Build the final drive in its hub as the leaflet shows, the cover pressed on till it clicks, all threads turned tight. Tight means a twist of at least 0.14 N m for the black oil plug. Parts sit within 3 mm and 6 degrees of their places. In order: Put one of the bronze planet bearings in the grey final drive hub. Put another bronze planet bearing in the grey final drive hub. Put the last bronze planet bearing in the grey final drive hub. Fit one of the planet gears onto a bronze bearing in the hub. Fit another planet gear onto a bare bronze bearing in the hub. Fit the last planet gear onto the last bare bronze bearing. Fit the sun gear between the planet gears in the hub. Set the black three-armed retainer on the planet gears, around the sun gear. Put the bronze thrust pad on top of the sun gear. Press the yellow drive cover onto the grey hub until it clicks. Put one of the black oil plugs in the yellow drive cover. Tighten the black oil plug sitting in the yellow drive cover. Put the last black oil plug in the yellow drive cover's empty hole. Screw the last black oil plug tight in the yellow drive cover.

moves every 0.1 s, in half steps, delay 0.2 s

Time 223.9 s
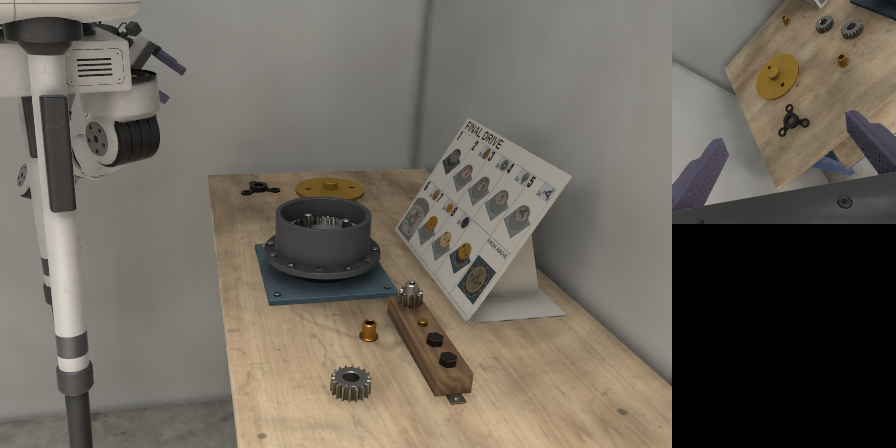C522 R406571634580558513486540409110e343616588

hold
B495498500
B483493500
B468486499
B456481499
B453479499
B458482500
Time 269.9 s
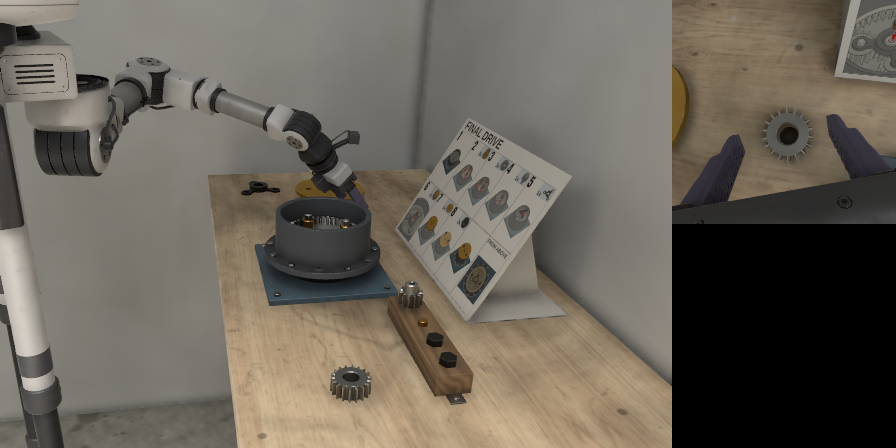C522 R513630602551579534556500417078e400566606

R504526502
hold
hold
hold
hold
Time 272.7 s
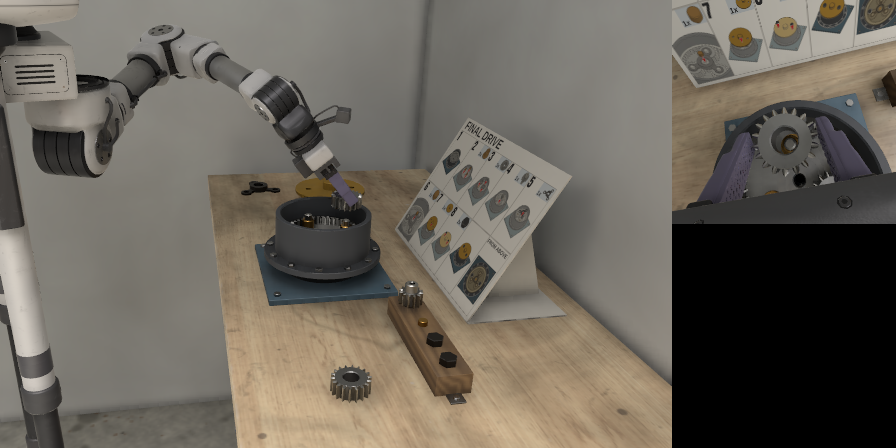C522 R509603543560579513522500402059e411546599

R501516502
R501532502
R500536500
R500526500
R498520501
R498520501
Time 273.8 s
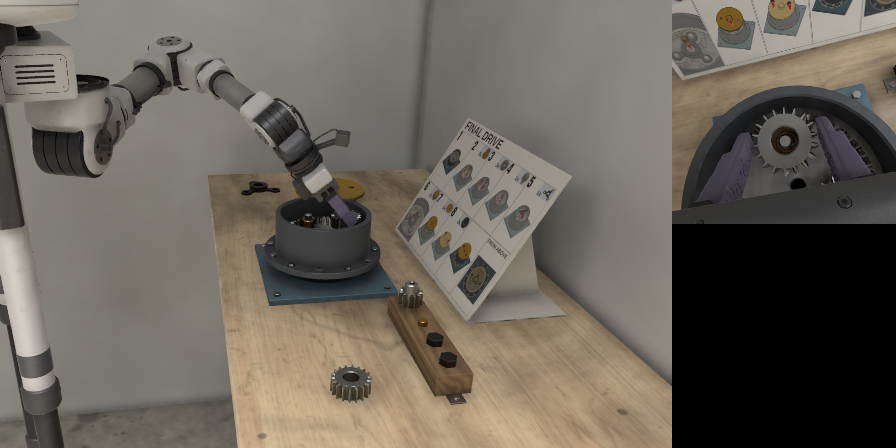C522 R509617544560579514522500402059e414553601

Re501504502
R498502501
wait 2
R500502500498500501510
R500500500498500501506
hold
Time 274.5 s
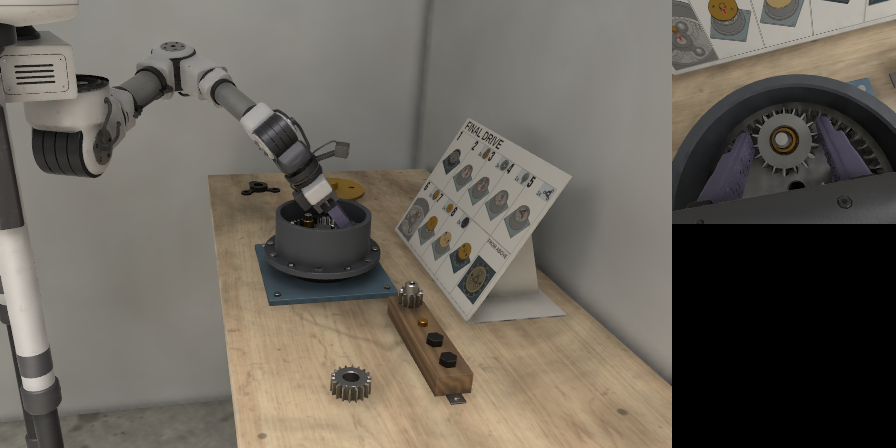C522 R509619544560579513522500402059e414554601

hold
hold
hold
hold
R500486500
R500470500
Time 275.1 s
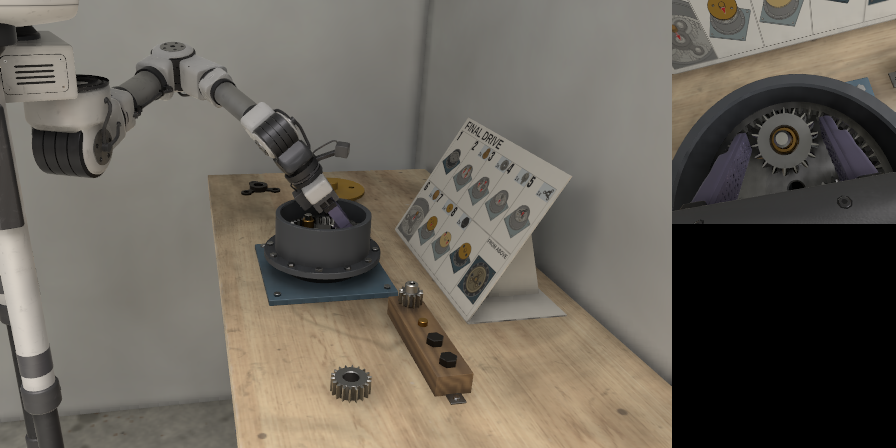C522 R509619544560579513522499402065e414554601

R500450500
R500440496500502500500
R500440475499504503500
R501450449500508504513e525458479
R503470416500514509500e556490482
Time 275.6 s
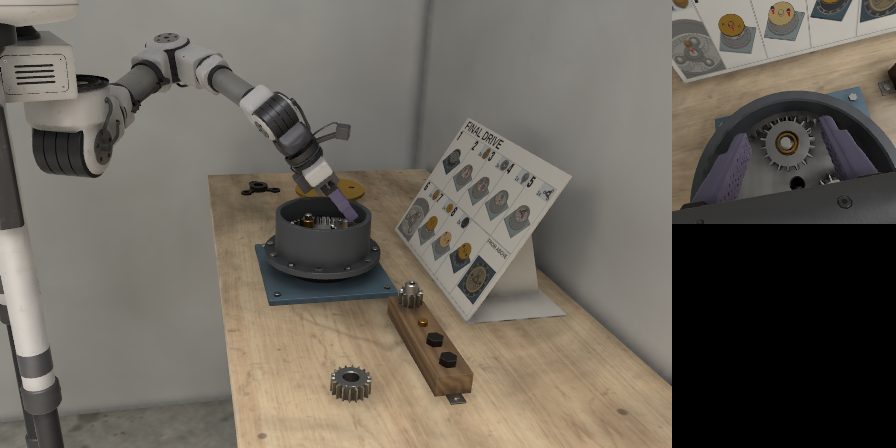C522 R509606541559580511520499402065e413548600

R502488395499520510500e582518474
R502504386498520513500e592520468
R502508386500520512500e589502459
R499510385500520512500
R499516385500522512500
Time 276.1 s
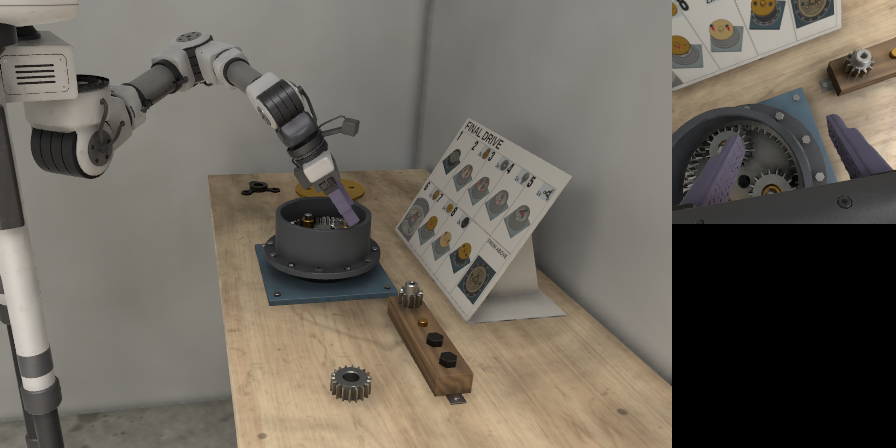C522 R509604517553585503506500400078e431548592

R501522389500520512500
R501528389500520512500
R501534392501520511500
R499538393501522511500
R500542394501522511500
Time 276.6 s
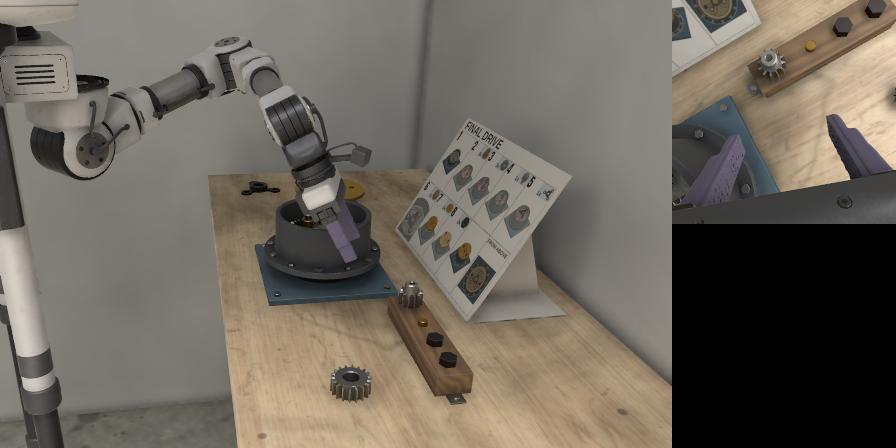C522 R510610489544589495488500401078e453549576

R500542394501520511500
R500544394501520511500
R498542395501520511500
R499542397501520511500
R499540402503520510500
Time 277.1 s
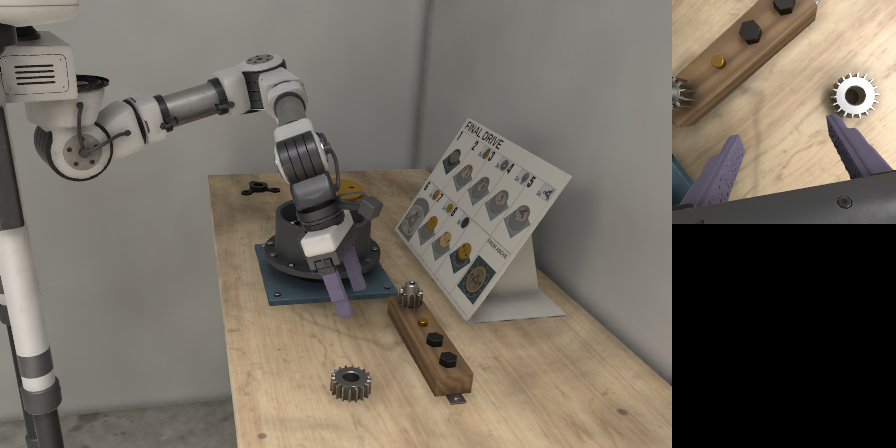C522 R510621463534593490471500404078e469555556

R499534418504516507500
R500524440503512505500
R500512468
hold
hold
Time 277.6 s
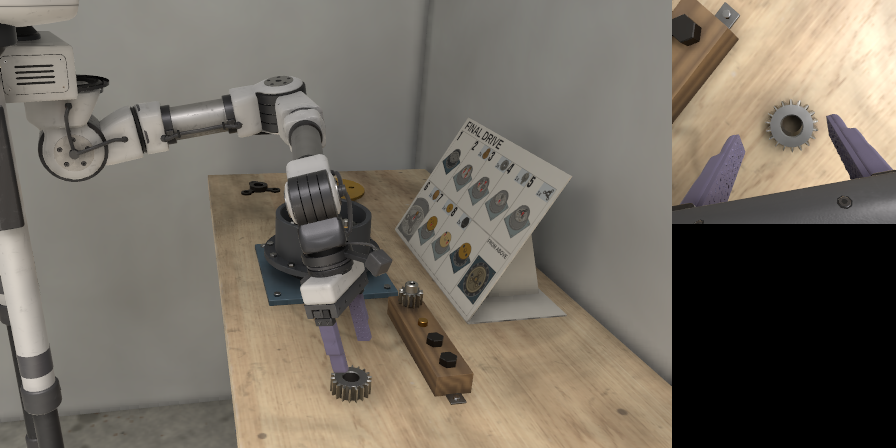C522 R510628445527596489459500409078e476560539

R500500500
hold
R502512499
R503532498500502500500
R505546497
R505546497
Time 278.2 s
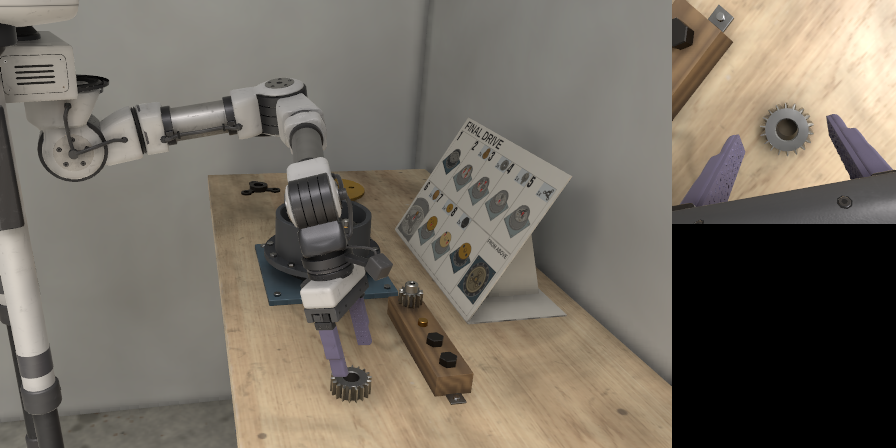C522 R510630445527596488459500409078e477562539

R503534498500500500470
R502518499
hold
hold
hold
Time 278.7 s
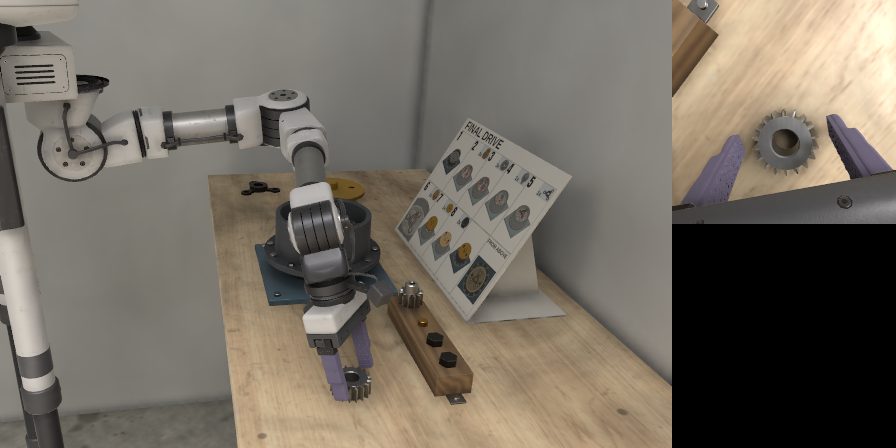C522 R511638444527596488459500409078e477566538

hold
hold
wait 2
R500492500
R500482504
R497458520500502500500
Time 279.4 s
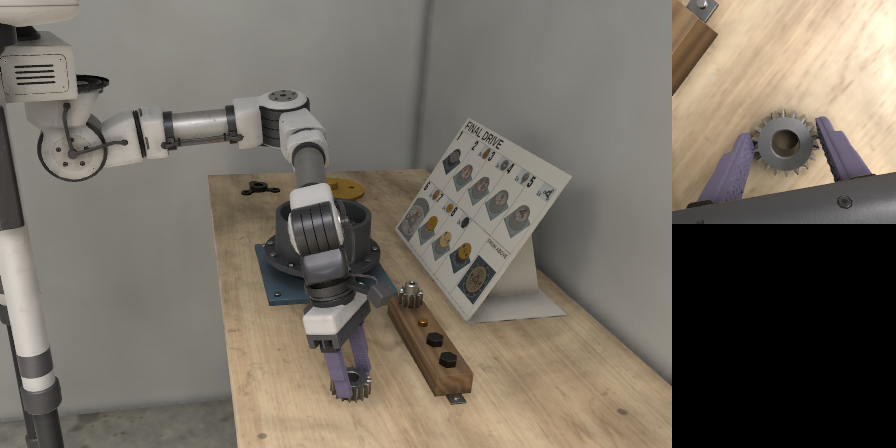C522 R511638444527596488459500409059e477565538

R491438542500504500500
R486430568500508500500
R483440588500510500500
R482448598500510500500
R481450600500512500500
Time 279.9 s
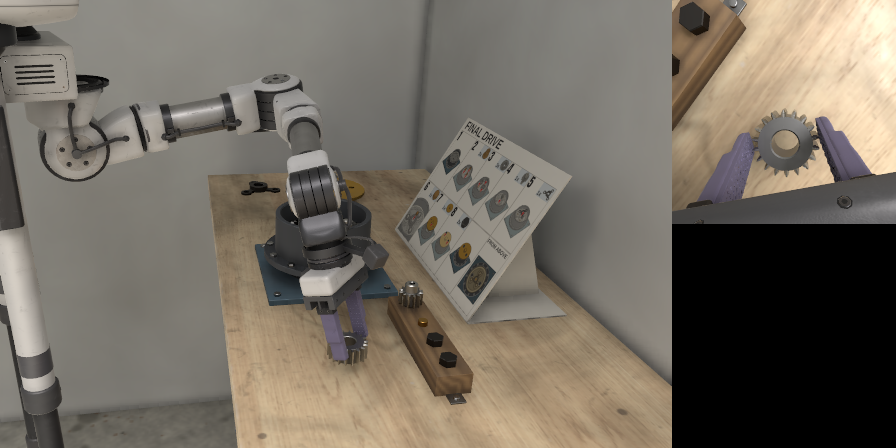C522 R508625456526596487454500411059e472558551

R480450599500512500500
R481450600501512502500
R481450600501512502500
R481450600500512500500
R479454601500512500500
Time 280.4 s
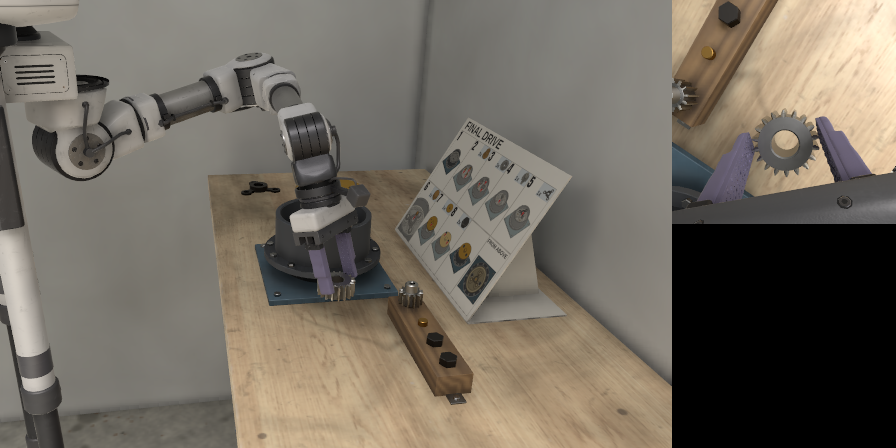C522 R503613481525596484446500416059e456553574

R480458603500512500500
R480466606501512502500
R481472608501512502500
R479480609500510500500
R479486609500510500500e411534553
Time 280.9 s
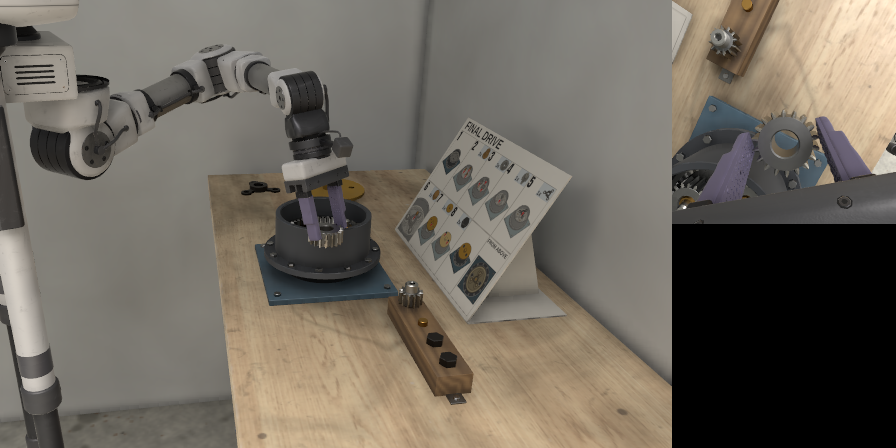C522 R498604507523596482437500422059e435554592

R478494611500512500500e411538546
R480500610500512500500
R480504610500512500500
R479506604501510502500
R483506588501508502500
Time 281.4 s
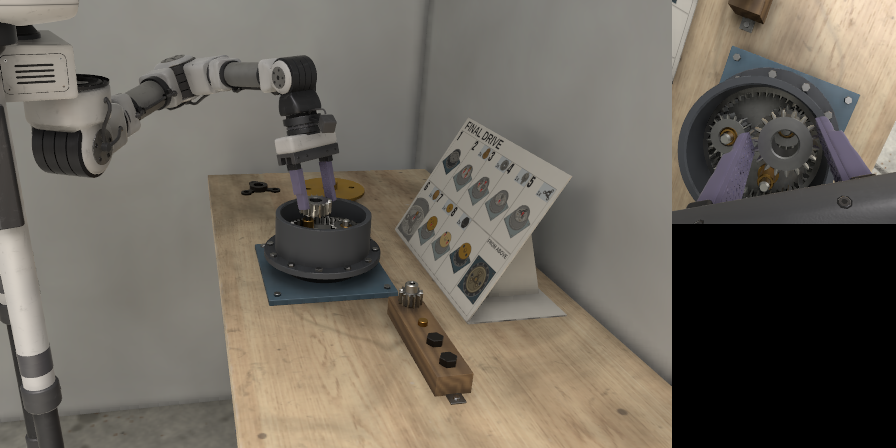C522 R492603537521596479429500430059e412562603

R488504564500506500500
R495500535500504500500
hold
hold
hold
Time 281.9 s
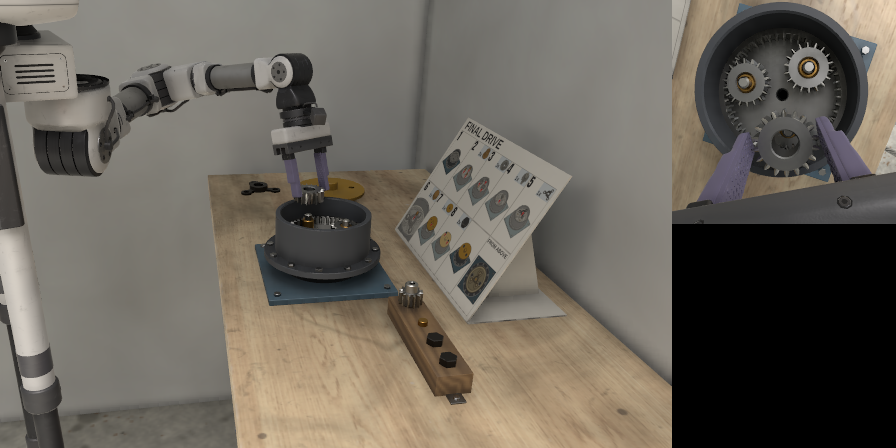C522 R490604548520596478426500432059e403566605

hold
R500516500499500498500
R500532500
R497536499
R497526499
R500520500
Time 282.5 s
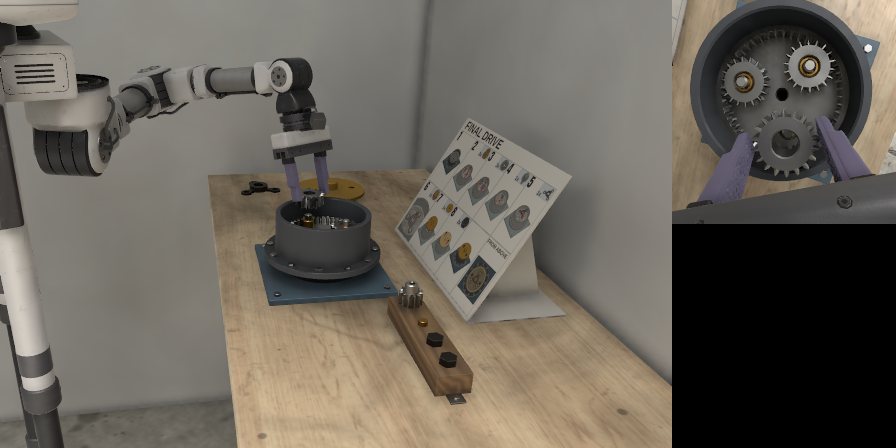C522 R490609548520595478426500432059e402569606

R500518500
R500524500
R500532500
R500536500
R498534501
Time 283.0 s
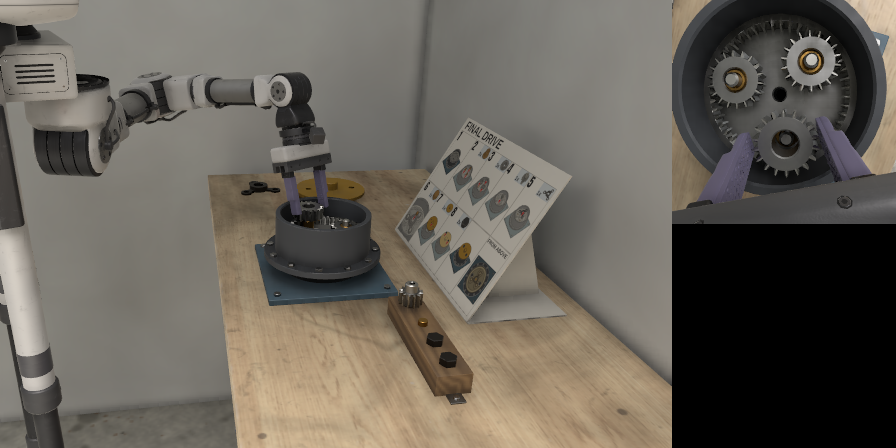C522 R490614548520595478426500432059e401572606

R498520501
hold
R500502500
hold
R500502500502502499500
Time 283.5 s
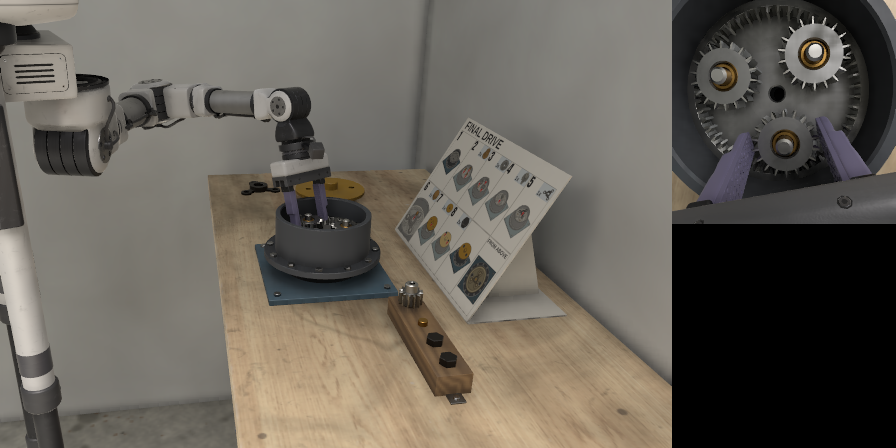C522 R490620548520595478426500432059e401575606

hold
hold
R500502500500500500510
R500500500500500500506
hold
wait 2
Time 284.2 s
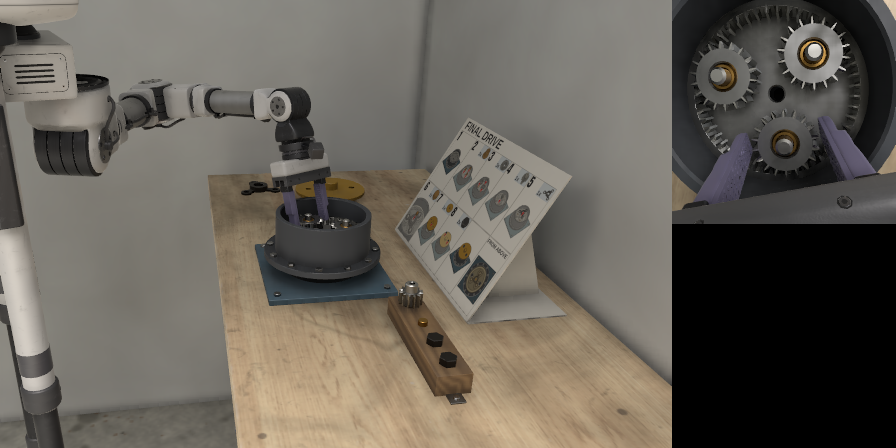C522 R490620548521595478426501433069e401575606

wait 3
R500486500
R500470500
R500450500
R502442496500498500500
R515440482496494498500
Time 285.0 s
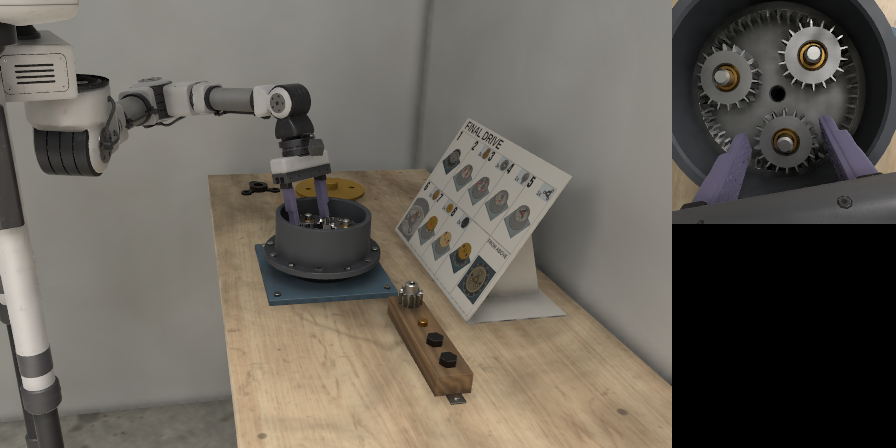C522 R490616548521595478426501433065e401572606

R533448461494488494478
R552468434491480492500
R565488417489474488500e570498486
R572504408487472485500
R572510408487472482500
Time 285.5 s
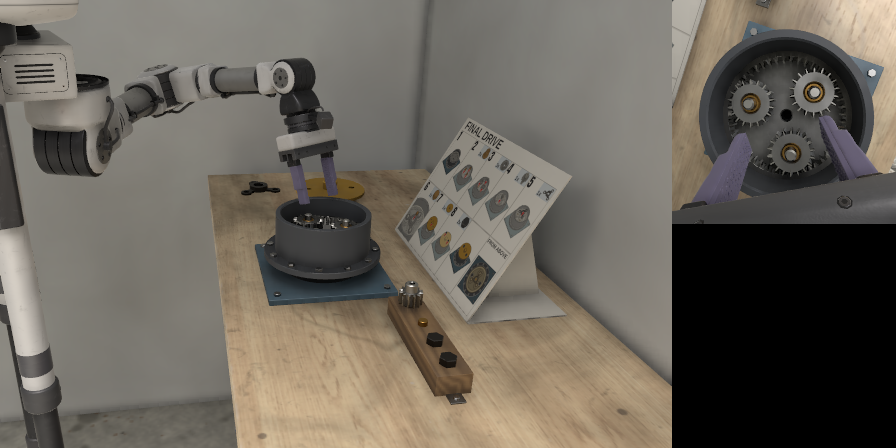C522 R497604539527593477433501426065e412566604

R572516408488472484500
R570520409488472484500
R571524411490472483500
R571528414491472480500
R571528414493472479500
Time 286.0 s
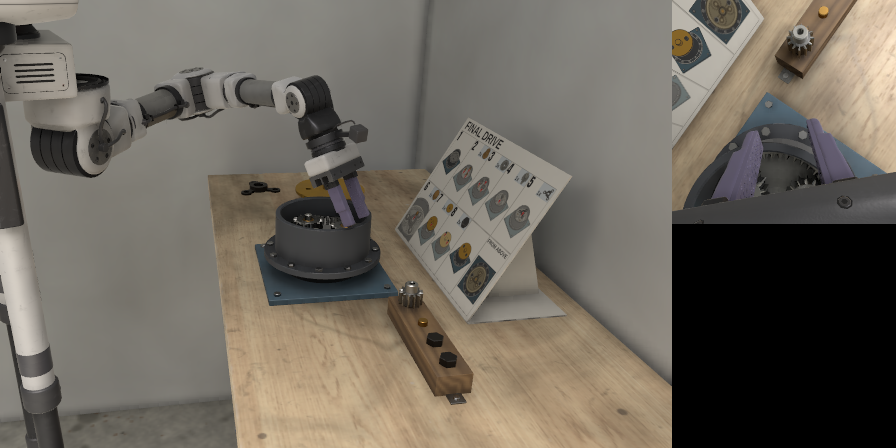C522 R515607516545586476453500412043e432567596

R568528418494472481500
R557524431494476485500
R541518451496482489500
R523510475498490492500
hold
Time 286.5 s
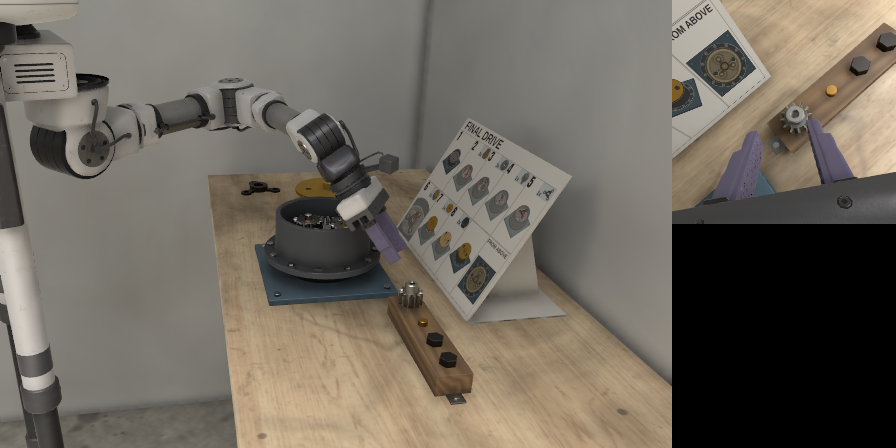C522 R531614497561578483474500403043e451570583

hold
hold
R508522498
R517544497
R519552496
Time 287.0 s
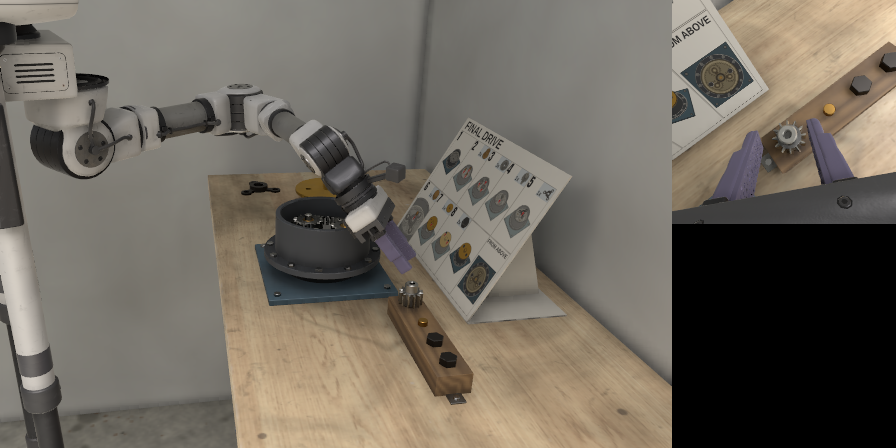C522 R534615495563576485477500403043e452572582

R512542498500500500468
R503526498
hold
R501502502
hold
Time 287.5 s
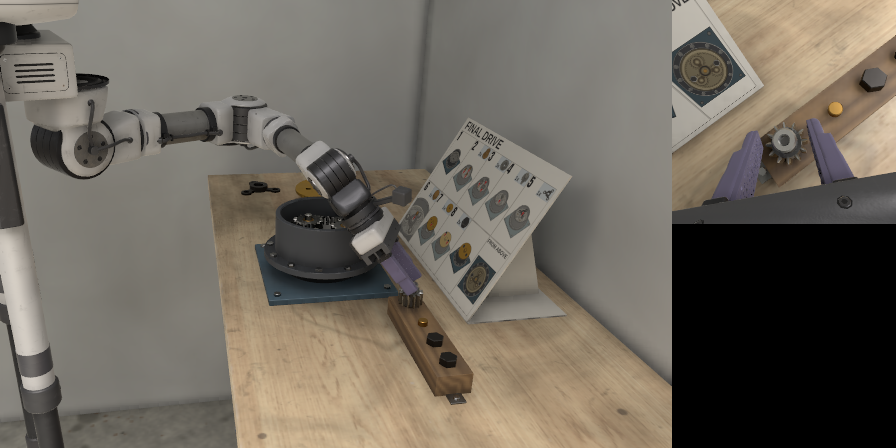C522 R536624494563576484476500403030e454577581

hold
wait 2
R500488500
R500474500
R500454500
R498440501
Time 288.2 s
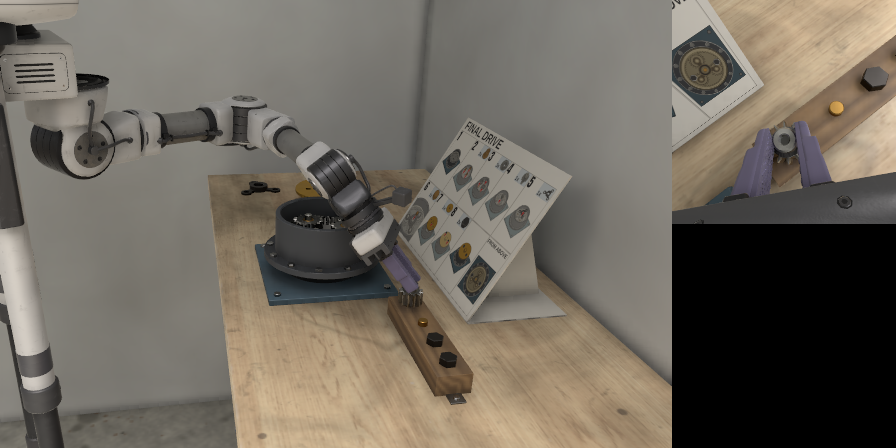C522 R536622494563576485477500403022e454576581

R491428512500496500500
R478422526500490500500
R462424547500484500500
R450430563500478500500
R444436571500476500500
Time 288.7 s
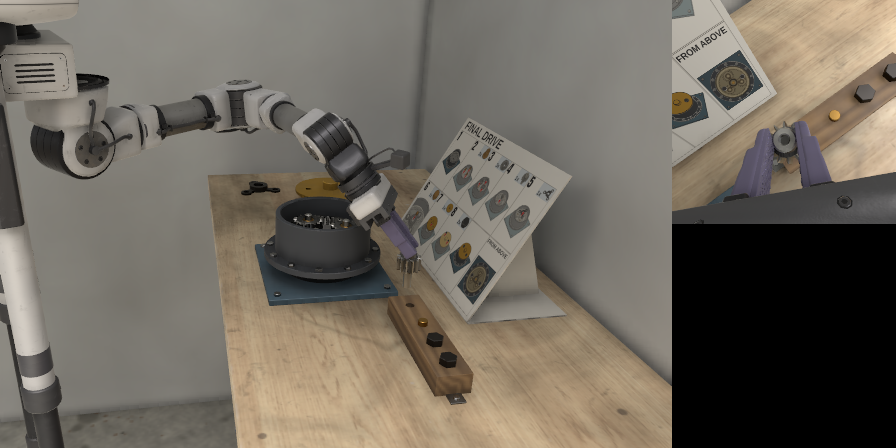C522 R531604501564576489484500401022e450567583

R440438573500474500500
R438446577502474499500
R435458580500474500500
R431472585500474500500
R430482588500472500500
